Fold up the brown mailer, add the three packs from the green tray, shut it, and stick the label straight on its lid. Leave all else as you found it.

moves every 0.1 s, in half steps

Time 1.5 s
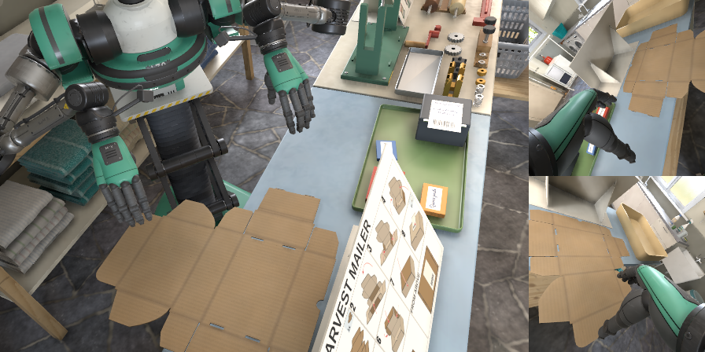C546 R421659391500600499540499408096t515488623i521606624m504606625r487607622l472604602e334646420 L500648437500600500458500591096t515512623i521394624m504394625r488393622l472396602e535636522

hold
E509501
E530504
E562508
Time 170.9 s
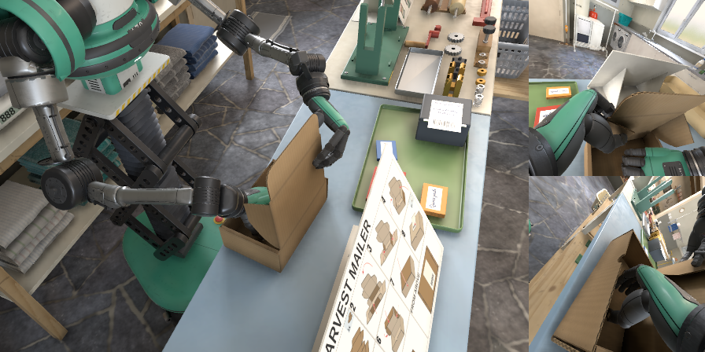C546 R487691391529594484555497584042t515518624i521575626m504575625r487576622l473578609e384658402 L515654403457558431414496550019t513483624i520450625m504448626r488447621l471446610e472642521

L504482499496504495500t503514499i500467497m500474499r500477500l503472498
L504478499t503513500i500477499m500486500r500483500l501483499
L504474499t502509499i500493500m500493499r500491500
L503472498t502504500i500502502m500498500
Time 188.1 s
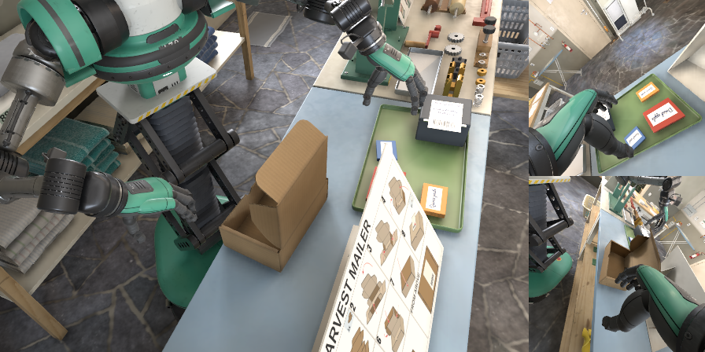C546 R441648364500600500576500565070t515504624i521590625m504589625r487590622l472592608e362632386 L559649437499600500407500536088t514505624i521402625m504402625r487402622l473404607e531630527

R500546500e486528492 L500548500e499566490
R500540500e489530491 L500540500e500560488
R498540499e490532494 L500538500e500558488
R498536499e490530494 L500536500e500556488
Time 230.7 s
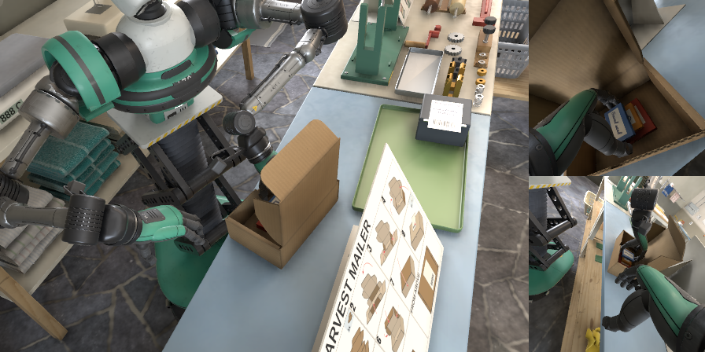C546 R441665364500600500576500566070t515504624i521590625m504589625r487590622l472592608e356644383 L496686400500600500417500556080t515501624i524406625m506406625r490459563l478461556e526615479

Lm501500500r500500502l501501504
Ll500500502
Lr500500502
Ll500500501
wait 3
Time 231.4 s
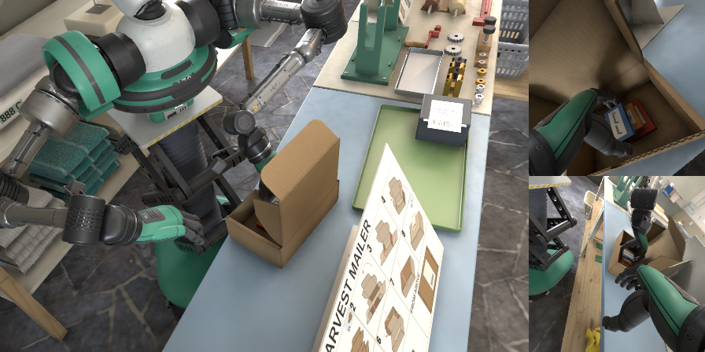C546 R441665364500600500576500566070t515504624i521590625m504589625r487590622l472592608e356644383 L496686400500600500417500556080t515501624i524406625m507406625r490459566l478461560e526615479

L497470502e500478503
L494440505
L487426510
L484424515
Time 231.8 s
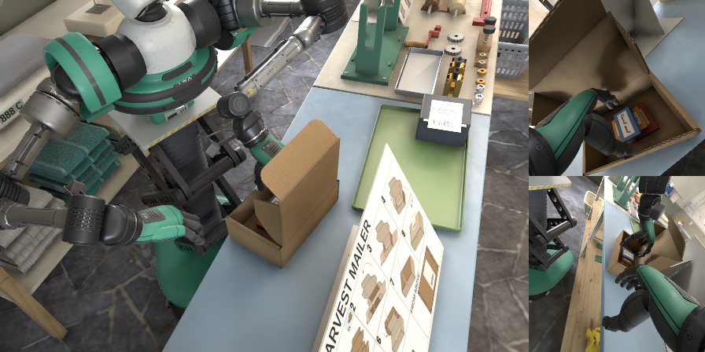C546 R441665364500600500575500566070t515504624i521590625m504589625r487590622l472592608e357645382 L494673401500600500417500556080t515501624i524406625m507406625r490459566l478461560e526610481

L474426522e494460509
L465428527
L459430531
L459438531
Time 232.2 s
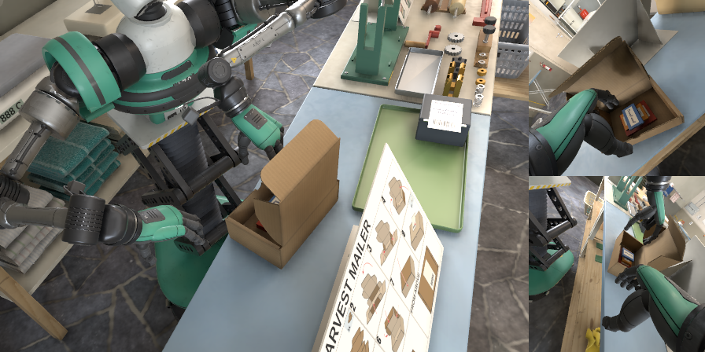C546 R441665364500600500576500566070t515504624i521590625m504589625r487590622l472592608e357644382 L487659407500600500417500556080t515501624i524406625m507406625r490459566l478461560e525602483

L474462519
L490488507
hold
hold
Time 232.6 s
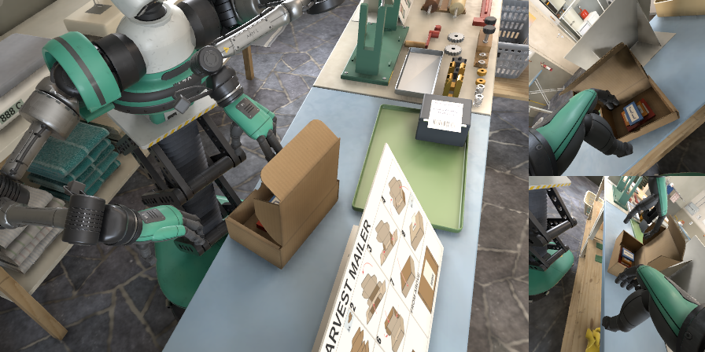C546 R441665364500600500576500566070t515504624i521590625m504589625r487590622l472592608e357644382 L484654409500600500417500556080t515501624i524406625m507406625r490459566l478461560e524600483

hold
Lt500501500i499498501m499499501r500501501
Lt500505500i498495501m499496501r500504511l501501504
Lt500509500i498491500m498492501r498489540l501499526
Lt500510499i498492499m498490500r495454553l497476546
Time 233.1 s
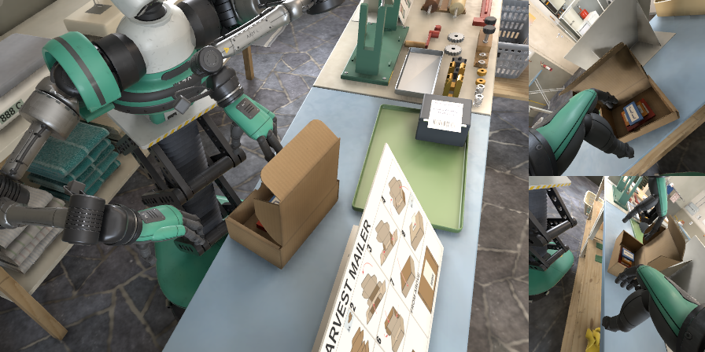C546 R441665364500600500576500566070t515504624i521590625m504589625r487590622l472592608e357644382 L484655409500600500417500556094t515508624i522398625m505400626r489459594l480464576e524600483

Li499495498m498492499r497435541l492440539
Li499498499r499447515l492438516
Lr502477500l497463498
Lr501490498l500488495
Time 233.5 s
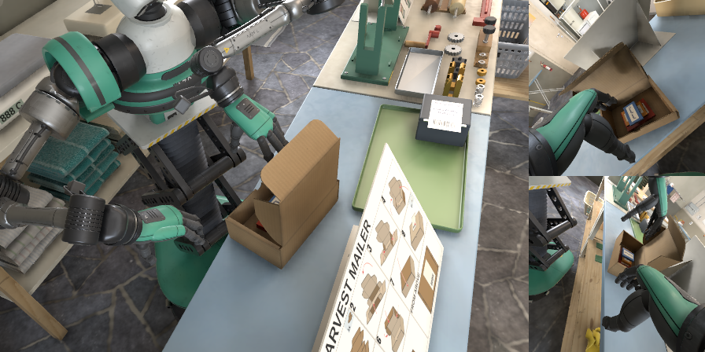C546 R441665364500600500576500566070t515504624i521590625m504589625r487590622l472592608e357644382 L484655409500600500417500556096t515512623i521398625m504394625r487398622l472402605e524600483

L500496500t500494501i500499500m500502500r500499499l500502501
L502462499t500488501i500505500m500508500r500506499l500509504
L505422496t500484501i500510500m500513500r500511500e491466512
L506400495t500487500i500511499m500512500r500512500l501510503e488458514
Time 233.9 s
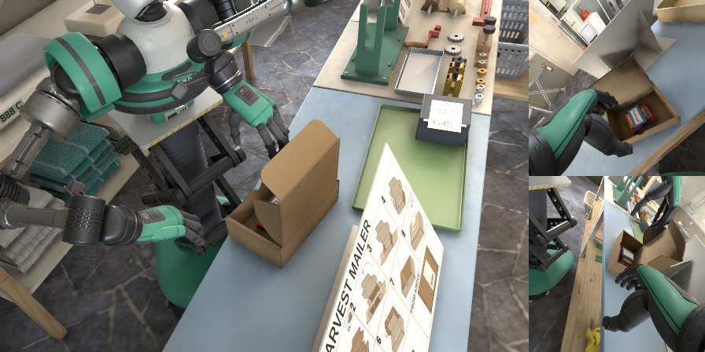C546 R441665364500600500576500566070t515504624i521590625m504589625r487590622l472592608e357645382 L484646409500600500417500556083t515501624i521404626m504401625r488403621l472408608e523596484

L506398495t500489500i500510499m500512500r500512500l500505501e487462512
L519410486i500504500m500511500r500505500l500503500
L537428472502502503500i500506500m500505500r500505500
L558456454506504508500i500502500m500499500r500503500
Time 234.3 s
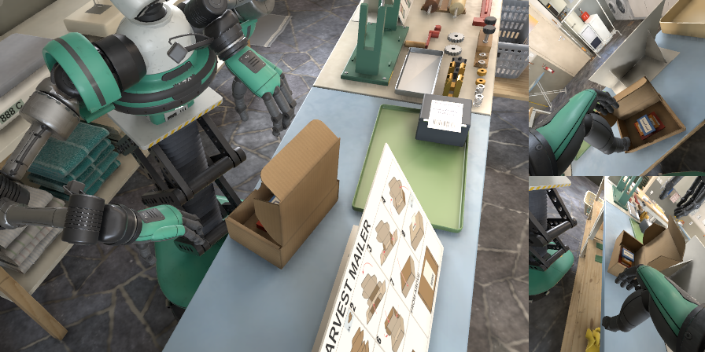C546 R441665364500600500576500566070t515504624i521590625m504589625r487590622l472592608e357645382 L490625404498600502418497557060t515490624i521414625m504415625r488414622l472414609e521590486

L577484442507506510500t500492500i500505500m501500500
L585498436507506510500t500499500i500501500m500501500e498518481
L585502436507504510500t500493500i500505500m500504500e491516474
L575518443507504510500t500504500i501500500e490522470
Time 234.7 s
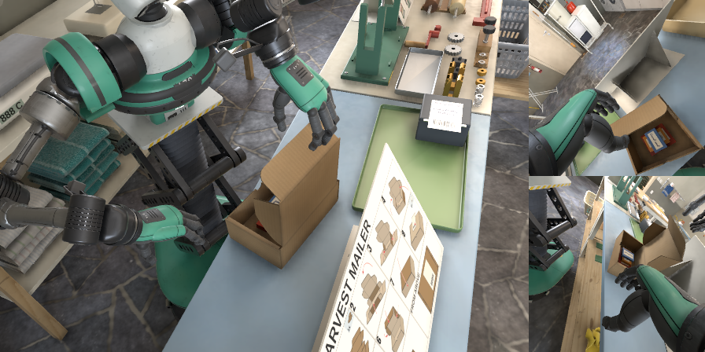C546 R441665364500600500576500566070t515504624i521590625m504589625r487590622l472592608e357645382 L508625391489599509421486560053t515485624i521418625m504416625r488416622l472414609e520594482

L564536452504504509500e494528472
L540530470i500498500
L514516489
L502502499499500498500
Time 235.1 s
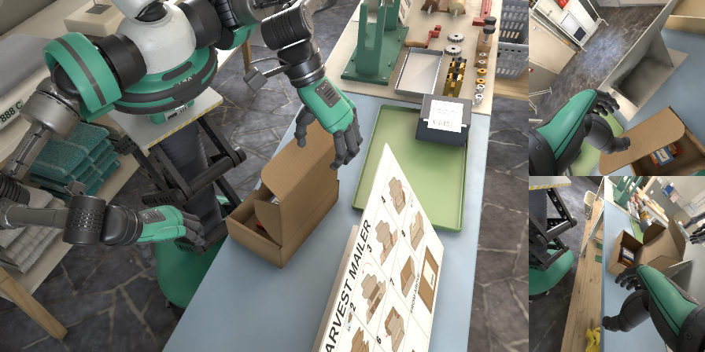C546 R441665364500600500576500566070t515504624i521590625m504589625r487590622l472592608e357645382 L514630386486598511422482561058t515489624i521417625m504417625r488416622l472414609e519598478

hold
hold
L490516510
L482530519
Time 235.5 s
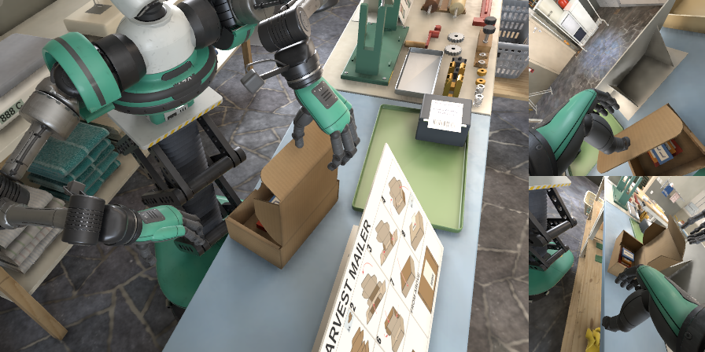C546 R441665364500600500576500566070t515504624i521590625m504589625r487590622l472592608e357645382 L513632387487599511422483561058t515490624i521417625m504417625r488416622l472414609e520598478

L473528523
L469520526
L468516524
L471514522
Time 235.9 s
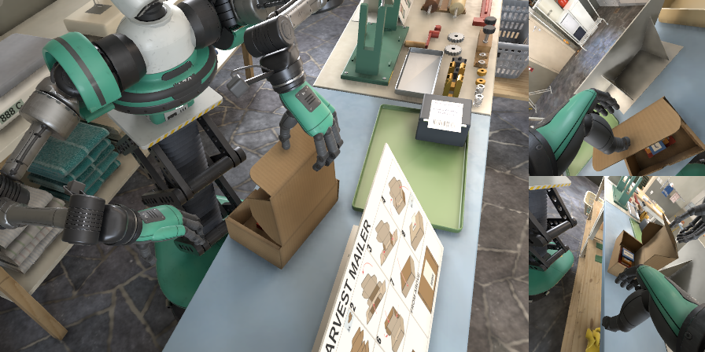C546 R441665364500600500576500566070t515504624i521590625m504589625r487590622l472592608e357645382 L507636392487599510422483560058t515489624i521417625m504417625r488416622l472414609e523600482

L473514521
L474516522
L474520522e507498512
L474524522
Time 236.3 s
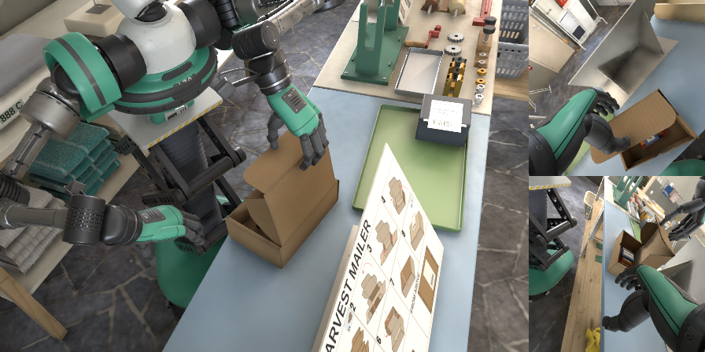C546 R441665364500600500576500566070t515504624i521590625m504589625r487590622l472592608e357645382 L502640396487599510422483560057t515489624i521417625m504417625r488416622l472414609e525600484

L473524521
L473526521
L476530521
L477534520
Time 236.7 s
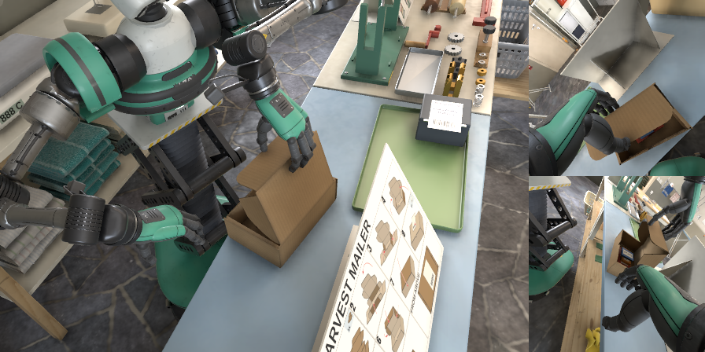C546 R441665364500600500576500566070t515504624i521590625m504589625r487590622l472592608e357645382 L496645401487599510422484560060t515491624i521416625m504416625r488416622l472414609e526601485

L476538518
L476540518500502500500i500502500
L478544517493502490500m500501500r500502500l500502500
L479546518486500481500t501491500i500505500m500502500r500505500l500505500
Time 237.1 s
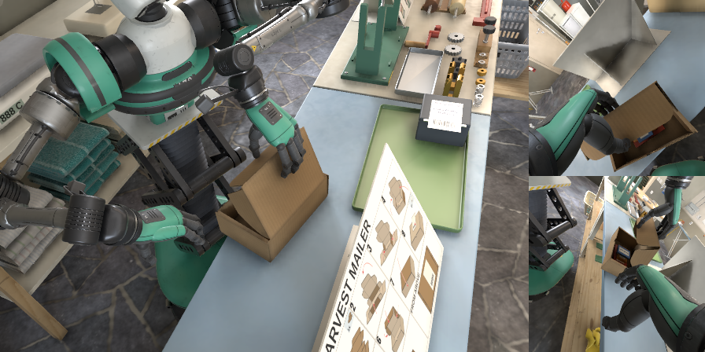C546 R441665364500600500576500566070t515504624i521590625m504589625r487590622l472592608e357645382 L492654404493600506422491562061t515492624i521415625m504415625r488416622l472415609e527603486

L482542516483500478500t501491500m500503500e498496497
L486534511486500481500r500501500
L492524506493500490500t500496500m500502500r500501500
Lt500495500i500506500m500503500l500502500
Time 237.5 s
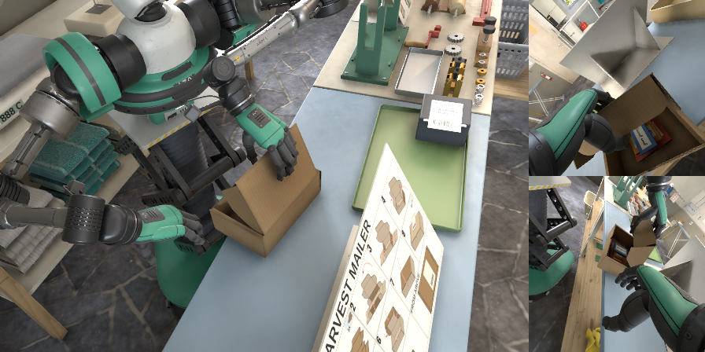C546 R441665364500600500576500566070t515504624i521590625m504589625r487590622l472592608e357645382 L490659406505600496421506561055t515487624i521416625m504416625r487418621l472419609e526603485

Li500505500r500501500
Lt500497500
Lt500498499i500503500m500502500
Lt500499500
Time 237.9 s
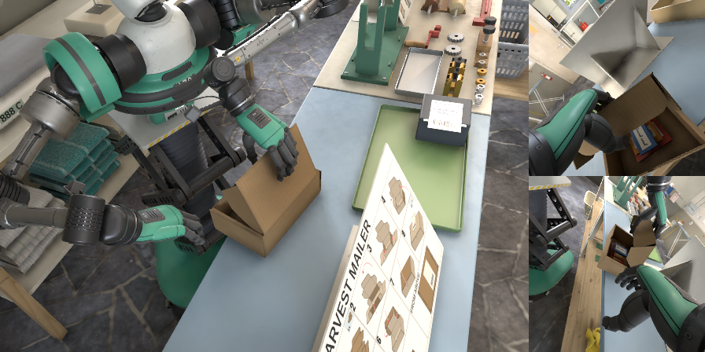C546 R441665364500600500576500566070t515504624i521590625m504589625r487590622l472592608e357645382 L490659406505600496421506561056t515487624i521417625m504417625r487418621l472420609e527603485

Rt500507500i500495500m500494500r500495500l500495501 L500502500t500499500i500502500m500501500
Rt500513500i500489500m500489500r500489500l500489501 L505496496t500499500i500501500m500501500r500501500
Rt500513500i500488500m500488500r500488500l500487500 L508486494t500499500i500499500m500499500r500499500l500499500
Rt500504500i500494500m500495500r500495500l500496500 L508476494t500500501i500498500m500498500r500498500l500498500
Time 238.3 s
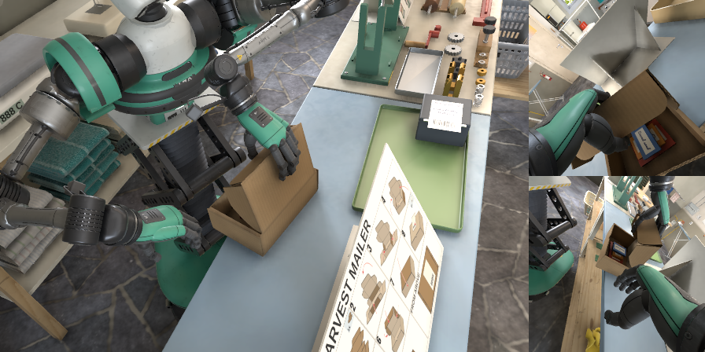C546 R441665364500600500576500566050t515515624i521580625m504580625r487580622l473581609e357645382 L491658405504600497421505562058t515489624i521416625m504416625r487417622l472420609e527603485

Rt500503500i500495500m500496500r500496500l500497500 L508468494500500500500t500501500i500498500m500497500r500497500l500497500
Rt500502500i500498500m500499500 L510460493t500502500i500497500m500497500r500497500l500496500
Rt501514498i500492499m500495499 L511450494t500509499i500493500m500492500r500492500l500488498
Rt500499500i500499500m500499500 L512438499t500516499i500489500m500487500r500487500l500485496e494470512
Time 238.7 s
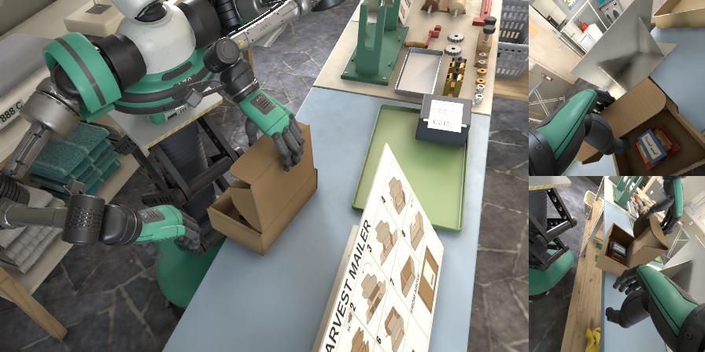C546 R441665364500600500576500566041t515520624i521575625m504576625r487577622l473578609e357645382 L493649404504600497421505562066t515493624i521411625m504411625r487413622l472414609e526600486

R509502516498498497500t500498501 L513430508t501518499i500485500m500484500r500484500l500484494
R525504543493494490500 L518424517497500502500t501516498i500488499m500487500r500485500l500488495
R537506565490490487500 L531442537492500506500t500508499
R542506571489488486500 L547474562487500512500i500498499
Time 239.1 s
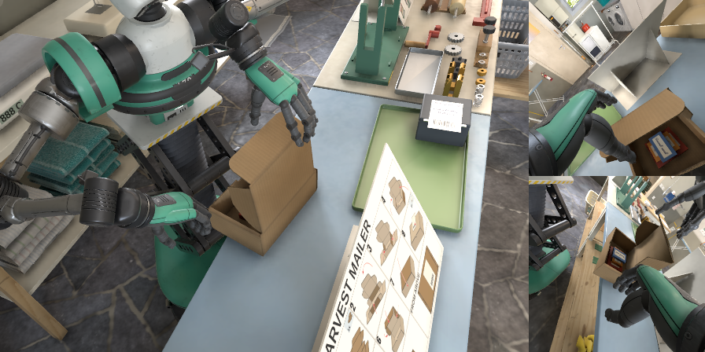C546 R447666373507600494572499570042t515518625i521575625m504575625r487576622l473578609e355645383 L498634409501600493421505562096t515513623i521399626m504394625r487393622l472396602e528595494

R542506571488488487500 L558502577483500518500e551536617
R540508570488490487500 L562518581480500520500t500499500e543546636
R541508567488490484500 L560522583480500520500
R541508567488490484500 L557524582482500519500
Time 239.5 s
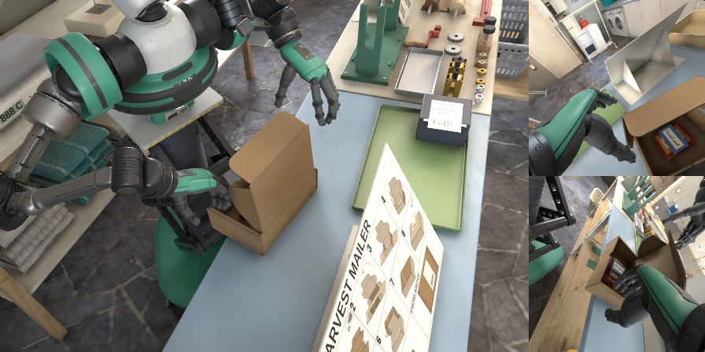C546 R457668388518597485566499575042t515518625i521575625m504575625r487576622l473578609e356648384 L511638427486597478421503561096t515512623i521398626m504394625r487393622l472396602e538605523

R530504553492492489500 L559524581482498519500
R514502525 L560524580480498520500
R502500506500498497500 L547518562485500516500
L520508530
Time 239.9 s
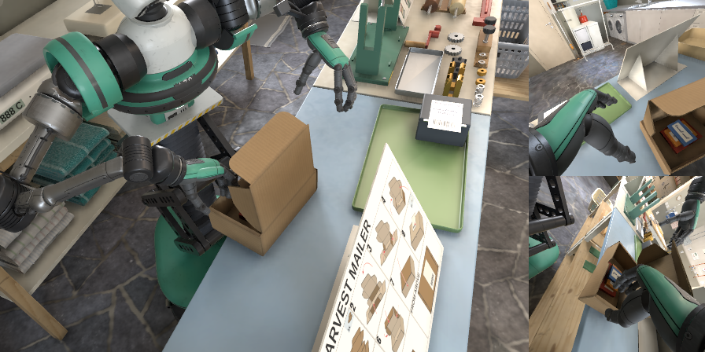C546 R460669393522596483563499577042t515518625i521575625m504575625r487576622l473578609e358650384 L521642441475591466420501561096t515512623i521398626m504394625r487393622l472396602e533618553

L504500505
hold
hold
hold
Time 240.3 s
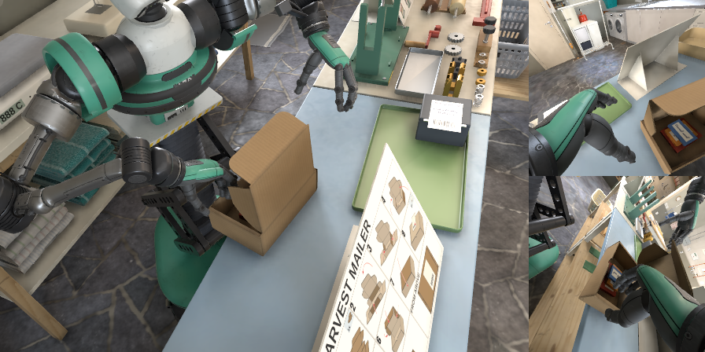C546 R460669393522596484563498577042t515518625i521575625m504575625r487576622l473578609e358650384 L521642441475591466421500561096t515512623i521398625m504394625r487393622l472396602e532618554

hold
L501500502
hold
hold
hold
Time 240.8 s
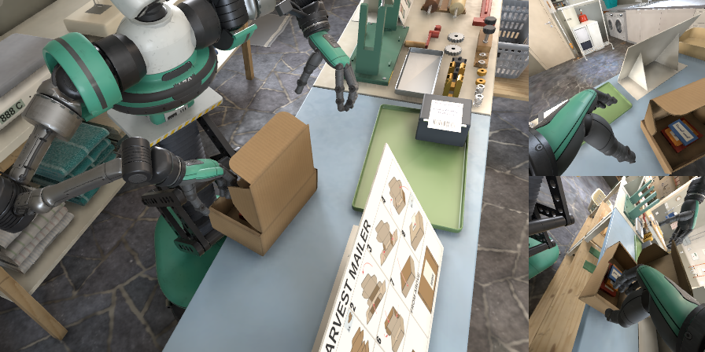C546 R460669393522596484563498577042t515518625i521575625m504575625r487576622l473578609e358650384 L522642441475591466420500561096t515512623i521398625m504394625r487393622l472396602e532618554

hold
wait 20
R505522496500498500500t500504500i500496500m500497500r500496500l500498500
R511544492t500506500i500495500m500495500r500495500l500492500
R510550490500498500500t500506500i500495500m500495500r500494500l500496500
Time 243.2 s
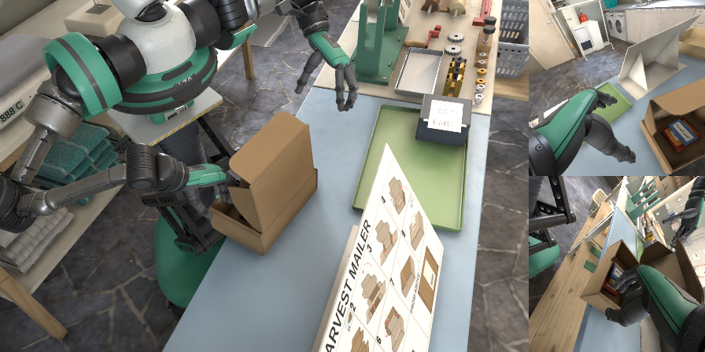C546 R460672393523596484563498578039t515520625i521573626m504574625r487574622l473577609e358652384 L522642441475591466420500561096t515512623i521398625m504394625r487393622l472396602e532618554

R507546492500498500500t500506500i500494500m500495500r500494500l500496500
R505540496t500501500i500499500m500499500l500497500
R504536499t500510498i500495499m500497499
R503520500t500502500i500498500m500498500
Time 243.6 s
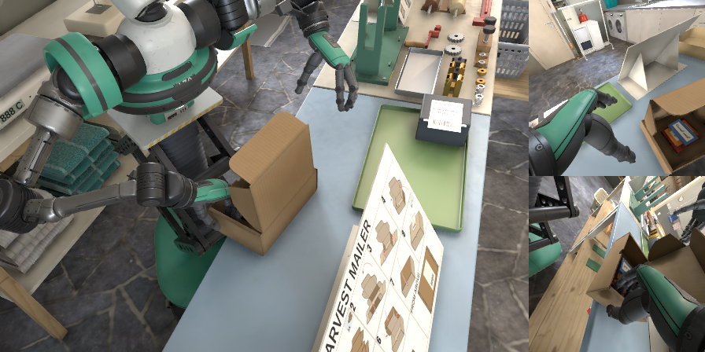C546 R462683391522596484562498578027t515527625i521568625m504569625r487567622l472570609e358655386 L522642441475591466420500561096t515512623i521398625m504394625r487393622l472396602e532618554

R500506500t500507498i500496499l500499500
Rt500497500i500501500m500499500
Rm500499500
hold
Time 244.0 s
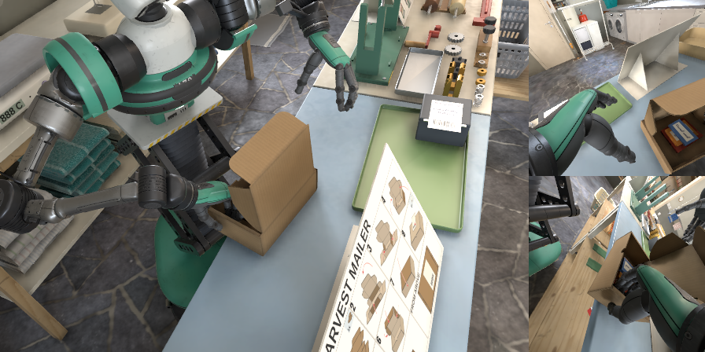C546 R462684391523596484562498578021t515530624i521565625m504567625r487567622l472569609e358655386 L522642441475591466420500561096t515512623i521398625m504394625r487393622l472396602e532618554

hold
Rt500503500i500496500m500496500r500494500l500495500
Rm500495500
Rm500495500r500494500l500494500
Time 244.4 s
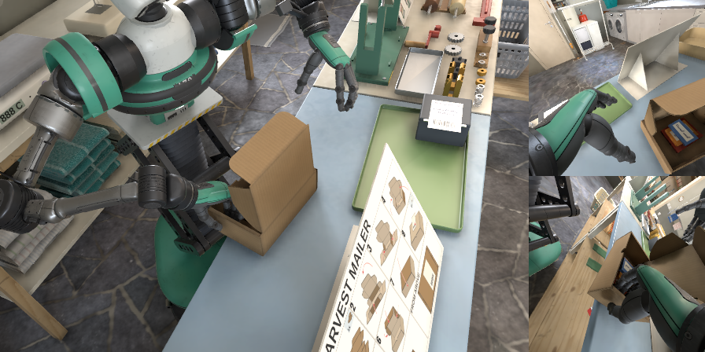C546 R462684391523596484562498578018t515530624i521563625m504563625r487562622l472565610e358655386 L522642441475591466420500561096t515512623i521397625m504394625r487393622l472396602e532618554

Rt500503500i500496500m500495500r500494500l500494500
Rm500495500r500494500l500494500
Rt500502500i500496500m500495500r500494500l500494500
Rt500503500i500496500m500495500r500494500l500494500
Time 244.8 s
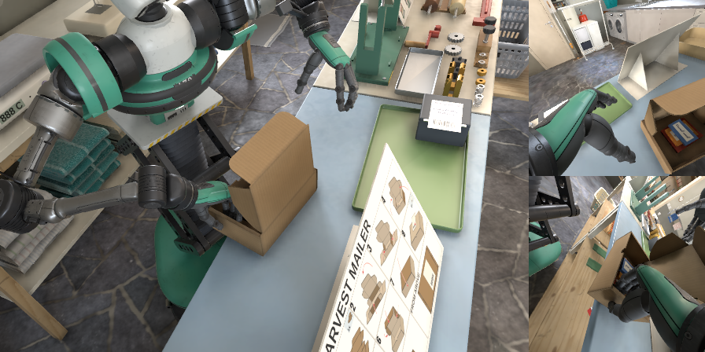C546 R462684391523596484562498578011t515532624i521559625m504557625r487556622l472558610e358655386 L522642441475591466420500561096t515512623i521397625m504394625r487393622l472396602e532618554

Ri500496500m500495500r500499499l500494500
Rt500499500i500496500m500497500
Ri500496500m500500499l501499499
Ri500496500m500501499
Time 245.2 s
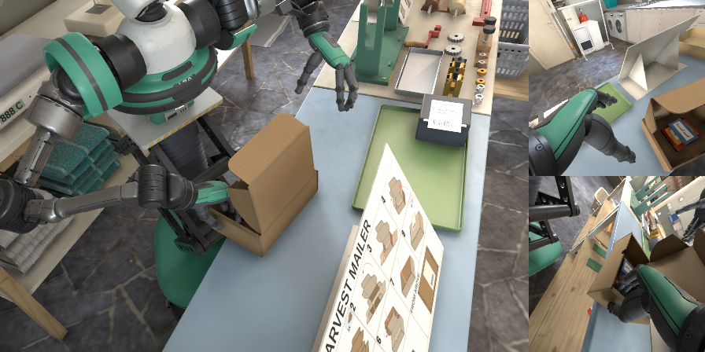C546 R462683391523596484562498579009t515531624i521555625m504555625r487556621l472554609e358655386 L522642441475591466420500561096t515512623i521397625m504394625r487393622l472396602e532618554

Ri500495500
Rt500508498i500497498m500497499
Rt501516495i500494496m500494498r500499500
Rt502523492i499491495m500493498r501498499
